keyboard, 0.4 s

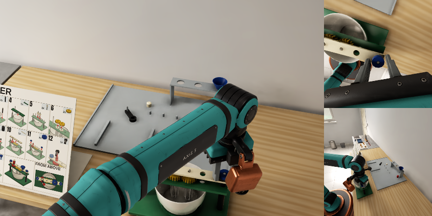R 162 785 709, 0 100 0, 96 0 29, 38. Base. Camera 1801, 0 62 78, 100 0 0

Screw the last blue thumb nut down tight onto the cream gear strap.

> q47
